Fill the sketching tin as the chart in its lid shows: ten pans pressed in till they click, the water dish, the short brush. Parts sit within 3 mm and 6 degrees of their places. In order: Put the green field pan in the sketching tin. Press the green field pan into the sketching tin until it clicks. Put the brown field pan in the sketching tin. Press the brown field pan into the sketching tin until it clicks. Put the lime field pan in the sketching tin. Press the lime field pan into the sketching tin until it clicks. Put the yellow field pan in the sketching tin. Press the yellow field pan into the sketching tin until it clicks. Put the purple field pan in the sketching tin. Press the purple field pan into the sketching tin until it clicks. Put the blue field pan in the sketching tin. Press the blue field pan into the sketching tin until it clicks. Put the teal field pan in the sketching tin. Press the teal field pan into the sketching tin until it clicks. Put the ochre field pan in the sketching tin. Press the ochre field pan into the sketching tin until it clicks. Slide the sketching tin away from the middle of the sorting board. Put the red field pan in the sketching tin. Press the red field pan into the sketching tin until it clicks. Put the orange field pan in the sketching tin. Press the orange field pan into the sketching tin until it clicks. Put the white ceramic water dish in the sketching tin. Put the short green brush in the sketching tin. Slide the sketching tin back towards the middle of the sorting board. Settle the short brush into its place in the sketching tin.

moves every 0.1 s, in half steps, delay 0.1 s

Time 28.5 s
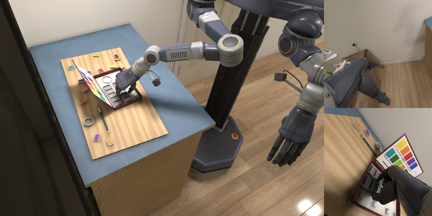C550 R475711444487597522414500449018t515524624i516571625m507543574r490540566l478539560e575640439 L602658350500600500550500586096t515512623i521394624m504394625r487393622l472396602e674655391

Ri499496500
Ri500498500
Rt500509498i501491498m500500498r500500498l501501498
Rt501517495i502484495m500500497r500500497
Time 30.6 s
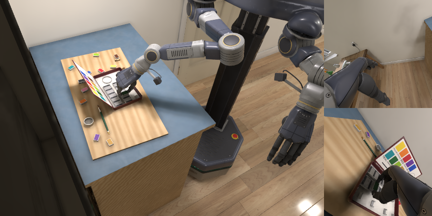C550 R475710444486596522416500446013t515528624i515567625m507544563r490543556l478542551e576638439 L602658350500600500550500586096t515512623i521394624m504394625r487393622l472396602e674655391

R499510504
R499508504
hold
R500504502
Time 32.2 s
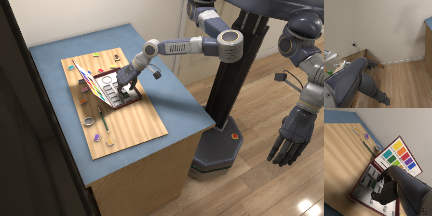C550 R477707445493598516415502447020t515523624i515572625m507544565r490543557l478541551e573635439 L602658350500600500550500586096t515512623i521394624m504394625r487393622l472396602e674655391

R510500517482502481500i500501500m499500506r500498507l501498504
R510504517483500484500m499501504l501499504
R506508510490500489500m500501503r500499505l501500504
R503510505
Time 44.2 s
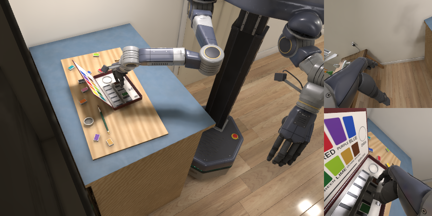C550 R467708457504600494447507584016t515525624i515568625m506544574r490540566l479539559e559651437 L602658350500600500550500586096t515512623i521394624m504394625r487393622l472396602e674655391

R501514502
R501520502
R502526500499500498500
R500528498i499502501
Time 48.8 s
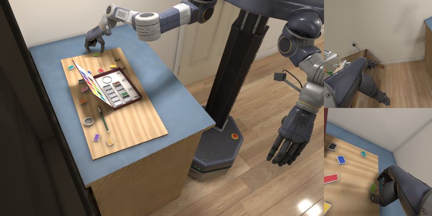C550 R430709514500600500400500494030t515516624i515578625m506544574r490540566l479539559e498634460 L602658351500600500550500586096t515512623i521394624m504394625r487393622l472396602e674655391

R502512500
R502518500i500495500
R501520502t500504500i500495500
R501516502t500504500i500495500e497506503
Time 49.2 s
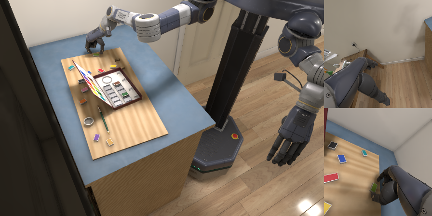C550 R430711513500600500400500494023t515521624i515573625m506544574r490540566l479539559e498636460 L602658351500600500550500586096t515512623i521394624m504394625r487393622l472396602e674655391

R501512502t500504500i500495500
Rt500504500i500495500
Rt500504500i500495500
Rt500501500i500499500
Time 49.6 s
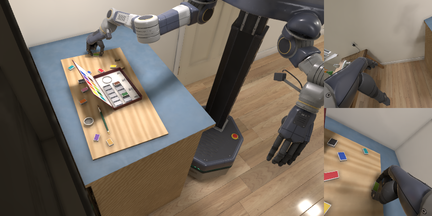C550 R430714514500600500400500494016t515525625i515568626m506544574r490540566l479539559e498637461 L602658351500600500550500586096t515512623i521394624m504394625r487393622l472396602e674655391

R502498500t500508498i501492498m500500499r500500499
R505488495t501515496i502485496m500500497r500500497l500500497
R511476486t502520494i503480494
R525468465500496500500m500500497r500500497
R538466445500492500500t502520494i503480494m500500497r500500497l501501498e547472458
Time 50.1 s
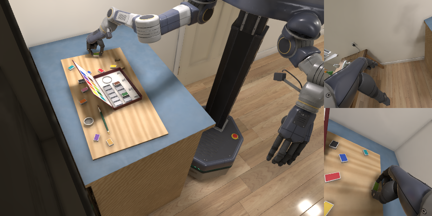C550 R431711512500600500400500494013t515527624i515567625m506544572r490540563l479539557e499636459 L602658351500600500550500586096t515512623i521394624m504394625r487393622l472396602e674655391

R547462431500484500500m500500497l501501498e559466452
R553464424500478500500m500500497r500500497l501501498e564466455
R556476421500476500500m500500497r500500497l500500498e567474460
R554486418500476498500e573482460
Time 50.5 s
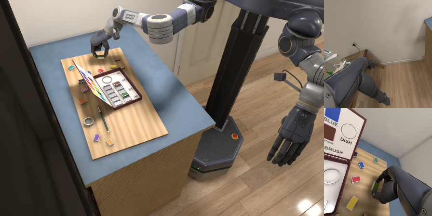C550 R440704498499600500401500483013t515527624i516566626m506544568r490540560l479540555e512629450 L602658350500600500550500586096t515512623i521394624m504394625r487393622l472396602e674655391

R555494416500476498500m500500497r500501498l500500498e571484467
R555498414498474500500
R555498414498474500500m500500497l500501498
R555500416500476498500m500501498r499501499e577490479
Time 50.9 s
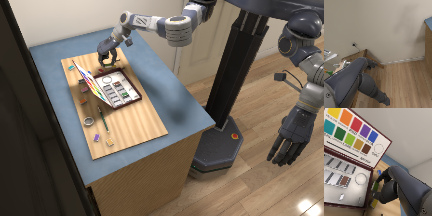C550 R453702479500600500406500465013t515527624i516566626m506544565r491540558l479540552e528625442 L602658350500600500550500586096t515512623i521394624m504394625r487393622l472396602e674655391

R555502416500476500500e575490485
R552506418498478500500e573494488
R546512429498484500500r500502499e563500492
R538516443500492500500e554502496
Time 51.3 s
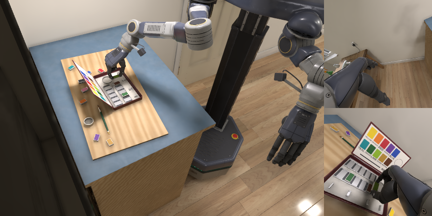C550 R466703458500600500415500447014t515527624i516566626m506545563r490541557l478541551e548624438 L602658350500600500550500586096t515512623i521394624m504394625r487393622l472396602e674655391

R525518463
R515516479
R506514491
R502510499
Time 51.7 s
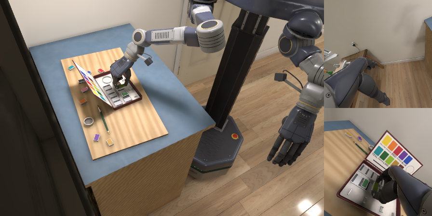C550 R471706450500600500416500446014t515527624i516566626m506545563r490543556l478541551e554625437 L602658350500600500550500586096t515512623i521394624m504394625r487393622l472396602e674655391

R500506502
hold
hold
hold
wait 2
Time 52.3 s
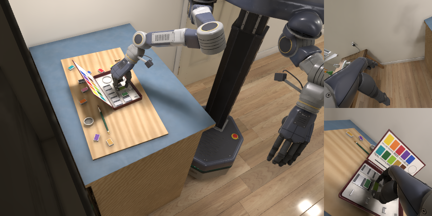C550 R471708450500600500416500446014t515527624i516566626m506545563r490543556l478541551e555626437 L602658350500600500550500586096t515512623i521394624m504394625r487393622l472396602e674655391

R499500504
hold
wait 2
R500504502
R500510502500504500500
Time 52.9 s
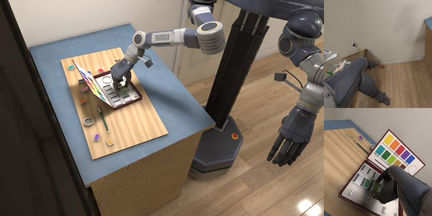C550 R471708450500600500416500446014t515527624i516566626m506545563r490543556l478541551e554626437 L602658350500600500550500586096t515512623i521394624m504394625r487393622l472396602e674655391

R500514502
R500514502
R500512502
R500508502
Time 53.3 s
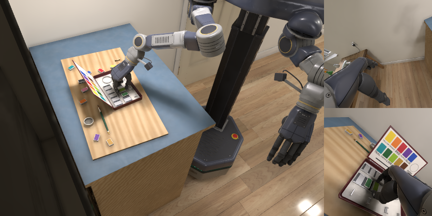C550 R471711450500600500415500447014t515527624i516566626m506545563r490543556l478541551e554628437 L602658350500600500550500586096t515512623i521394624m504394625r487393622l472396602e674655391

R500504502
R500504502
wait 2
R500502502t502510497i501490497
R500498502t500501500i500499500
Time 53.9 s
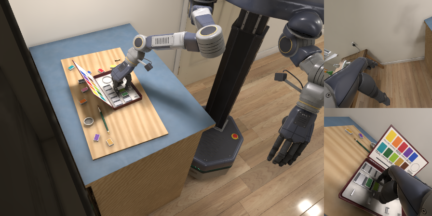C550 R471712450500600500415500447014t515527624i516566625m506545563r490543556l478541551e554630437 L602658350500600500550500586096t515512623i521394624m504394625r487393622l472396602e674655391

R500496502t500499500i500502500
R499492504t499497500i500503500
R499482504t500497500i501503500e497480503
R501476504t500496500i500504500m500499503r500499502l500499502
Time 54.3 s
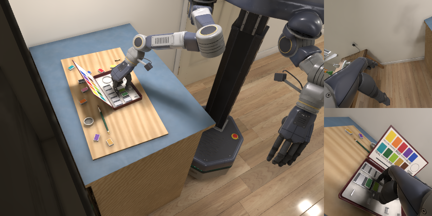C550 R471711450500600500415500447017t516525624i516569626m506545563r490543556l478541551e554629437 L602658350500600500550500586096t515512623i521394624m504394625r487393622l472396602e674655391

R510482509501500496500t500497500m500499507r500500504l501497503
R519492515504500493500i499502500m500498508r500499503l500498505
R520498519504500491500m500499507r500498506
R519502517504500493500m500500505r500498505l500500502
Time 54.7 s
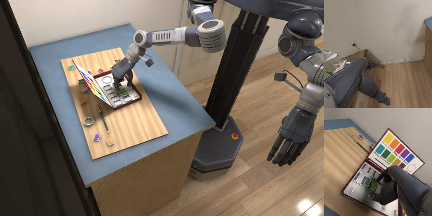C550 R473707451502600502415503447022t515521624i516572626m506544569r490542559l479539554e555624437 L602658350500600500550500586096t515512623i521394624m504394625r487393622l472396602e674655391

R512506511l501500502
R505512505500500498500r500500502
R501516502r500500502l501500502
R501520502l500500502
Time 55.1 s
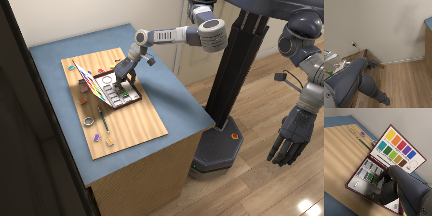C550 R476708453506600503415507448022t515521624i515572626m506543574r490540564l479539557e555624437 L602658350500600500550500586096t515512623i521394624m504394625r487393622l472396602e674655391

R501526502e495512497
R503528503
R503522505i500503501l500500501
R505510505i500504501
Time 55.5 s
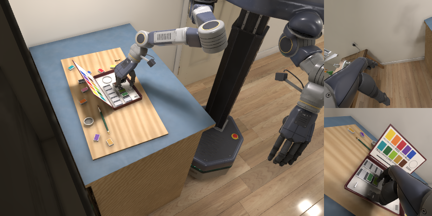C550 R475709453504600502415504448021t515521624i515570624m506543574r490540566l479539559e555625437 L602658351500600500550500586096t515512623i521394624m504394625r487393622l472396602e674655391

R503498505i500505501
R503488503
R501488502i500504501
Ri500499500
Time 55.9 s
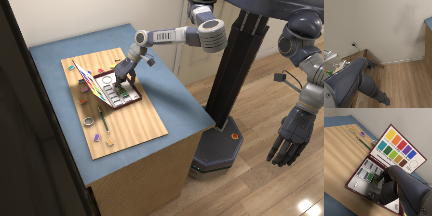C550 R476708453506600503415506447023t515521624i515574625m506544574r490540566l479539560e555624438 L602659350500600500550500586096t515512623i521394624m504394625r487393622l472396602e674655391

hold
R500498502
R497498503t500495500i500503500
R488488516500502500500i500504500
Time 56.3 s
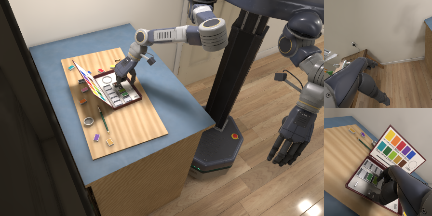C550 R476707453506600503415507447023t515521624i515574625m506544574r490540566l479539560e555623438 L602658350500600500550500586096t515512623i521394624m504394625r487393622l472396602e674655391

R476478531500508500500e472486504
R461478552500518502500e458484504
R449482570497528503500e446494504
R442488581497532503500e435504505
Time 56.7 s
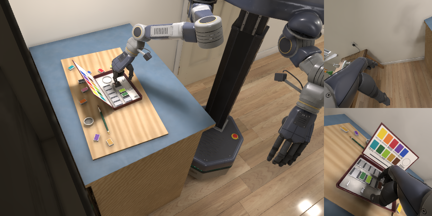C550 R471704459506600503412506453029t515516624i515577625m506544574r490540566l479539560e550621438 L602658350500600500550500586096t515512623i521394624m504394625r487393622l472396602e674655391

R443492585499534506500e434508509
R454498592499536506500
R467502595499534506500
R478510585499528504500
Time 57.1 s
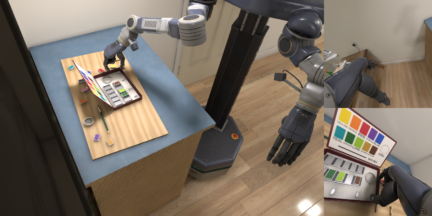C550 R459702478503600500403503478029t515516624i515578625m506544574r490540566l479539560e535622440 L602658350500600500550500586096t515512623i521394624m504394625r487393622l472396602e674655391

R484518568501520502500
R490522541501512502500e471520508
R497524520e482516506
R501520506
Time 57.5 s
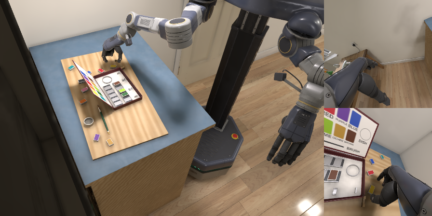C550 R455705492500600500400500494029t515516624i515578625m506544574r490540566l479539560e526627442 L602658351500600500550500586096t515512623i521394624m504394625r487393622l472396602e674655391

R501512502
R502506500
hold
hold
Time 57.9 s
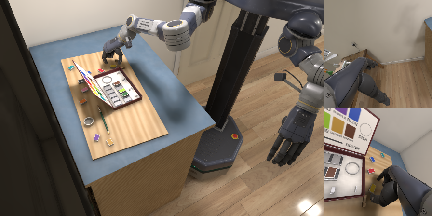C550 R455709493500600500400500494029t515516624i515578625m506544574r490540566l479539560e524630442 L602658350500600500550500586096t515512623i521394624m504394625r487393622l472396602e674655391

hold
R501504502t500506500i500495500
R501510502
R501518502t500506500i500495500
R500522502t500504500i500495500
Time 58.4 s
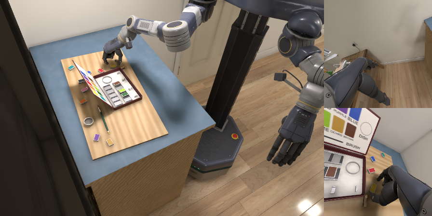C550 R455710493500600500400500494024t515520624i515574625m506544574r490540566l479539560e524631442 L602658350500600500550500586096t515512623i521394624m504394625r487393622l472396602e674655391

R500518502t500504500i500495500
R501512502t500504500i500495500
Rt500504500i500495500
Rt500504500i500495500
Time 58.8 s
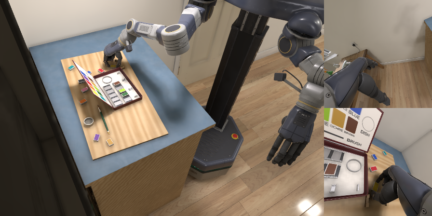C550 R455714493500600500400500494017t515525624i515569626m506544574r490540566l479539560e524634442 L602658350500600500550500586096t515512623i521394624m504394625r487393622l472396602e674655391

Rt500503499i500495499
R500498502t500511497i501488497m500500498r500500498l500501498
R500484500t501518495i502482494m500500497r500500497l501500497
R499468496500498500500t502520494i503481494m500500497l501501497e503468503
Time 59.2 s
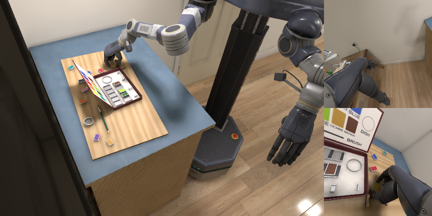C550 R455713493500600500400500494014t515526624i515567626m506544573r490540565l478539559e524634442 L602658350500600500550500586096t515512623i521394624m504394625r487393622l472396602e674655391

R496456472498494500500t502521494i503480493m500500497r500500497l501501497
R496454448500488500500m500500497r500500497
R502466422500480500500m500500497l500500498
R510482406500472500500i503481494m500500497r500500497l500500498e554478488
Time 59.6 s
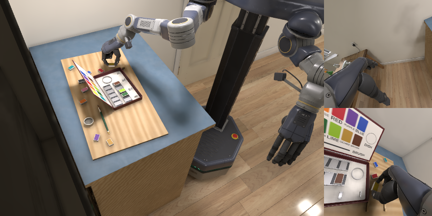C550 R454704485500600500401500487013t515527624i515566625m507544569r490540561l479540555e528626441 L602658351500600500550500586096t515512623i521394624m504394625r487393622l472396602e674655391

R518492399500468500500e556484489
R522496398500468500500m500500497r500501497l500501498e556490490
R525498401500468500500e553492492
R529498404498470500500m500500497l500501498
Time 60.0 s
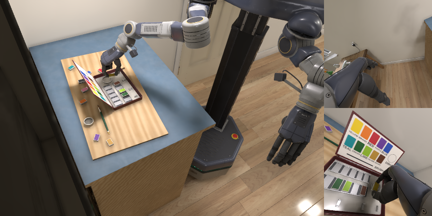C550 R458703462500600501407500464013t515527624i515566625m507544566r490541558l479541553e541623439 L602658350500600500550500586096t515512623i521394624m504394625r487393622l472396602e674655391

R531498404498472500500m500501498r499501498
R532500407498474500500e544494498
R529506419500484500500
R526512432m500501499r500502499
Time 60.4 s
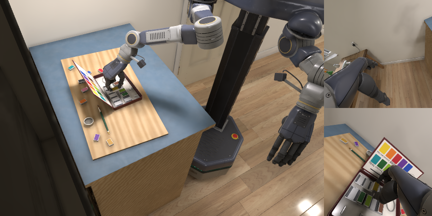C550 R466703439500600500416500445014t515527624i515566625m507545563r490542556l478541551e554622438 L602658350500600500550500586096t515512623i521394624m504394625r487393622l472396602e674655391

R518516457
R509518478498500500500
R502516492
R500512498
